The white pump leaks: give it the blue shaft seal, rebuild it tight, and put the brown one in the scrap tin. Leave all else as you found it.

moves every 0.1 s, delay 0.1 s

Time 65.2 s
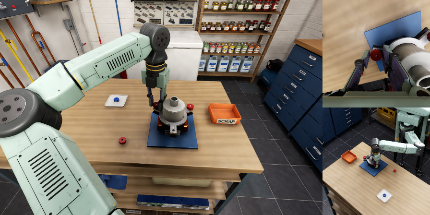C540 R496591364500600500588500452032e433553303

R500499501500561500500e501498500
R500500500500560500500e500497499
R500500500500559501500e500501501
R500500500500561500500e500500500
R500500500500560500500
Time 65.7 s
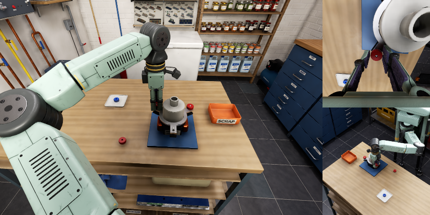C540 R496591364500600500494500400032e433553304

R500500499500561500500e500498499
R501500500500560500500e501497500
R500500500500561500500e501493498
R500500500500560500500
R500500500500562500500e500503501
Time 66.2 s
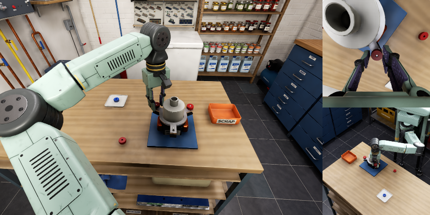C540 R496591364500600500408500461032e433552303

R500500500500557500485e500499499
R500500500500539500500
R500500499500514500500
R500500500500481500500
R501500500500454500500
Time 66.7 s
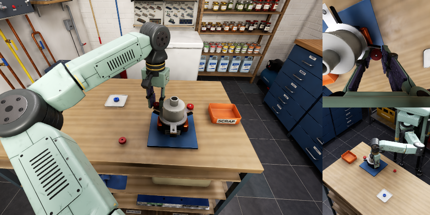C540 R496591364500600500408500539027e433552304

R501500500500442500500e502480492
R501500500500439500500
R501500500500439500500e503485494
R501500500500439500500e502494498
R501500500500439500500e501498500
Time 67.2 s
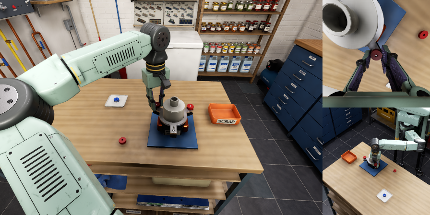C540 R496591364500600500417500444026e434544300

R501500500500439500500e500499500
R501500500500441500500e500500500
R501500500500439500500e501500500
R501500500500439500500e501499500
R501500500500440500500e500499500
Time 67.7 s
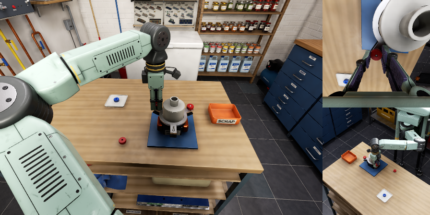C540 R496591364500600500516500401026e435543300

R501500501500440500500e499503501
R501500501500439500500e500500500
R501500501500440500500e500501500
R501500500500438500500e500498499
R501500500500439500500e499501500
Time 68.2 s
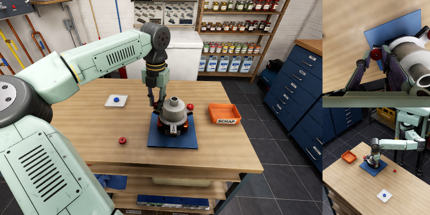C540 R496591364500600500596500471026e435543300

R501500500501439500500e500499499
R501500500500439500500e499504501
R501500500500439500500e500499500
R501499500500438500500e500500500
R501498500500444500500e501497499
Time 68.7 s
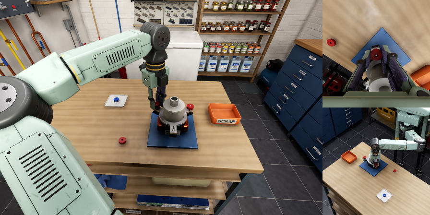C540 R496591364500600500567500574026e434543300

R500498500500465500500
R500498500
R500499500500498500500
hold
R500498500
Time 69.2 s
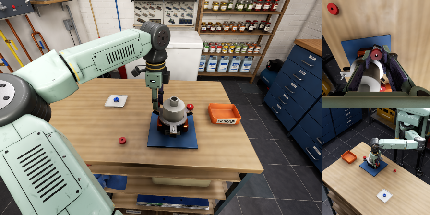C540 R496590364500600500519500598026e435542299

R500491500
R498483501500502500500
R488482502500510500500
R478487503500520500500
R471495504500533500500
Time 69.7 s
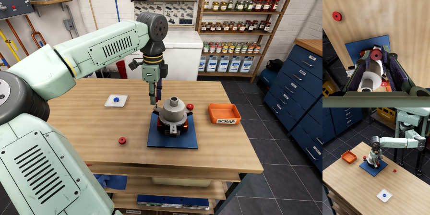C540 R493584365500600500530500596026e435540298

R470502505500543500500
R470507505500548501500
R470510504500550501500
R471513504500552500500e489512492
R472516504500552500500e489512491
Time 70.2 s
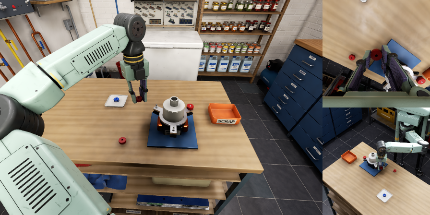C540 R477586367500600500590500543026e428550296

R474518504501551501500e490507489
R476520504501551500500e491508491
R479522503500551500500e492506491
R481525502500551500500e493508493
R485527502500547501500e493514495
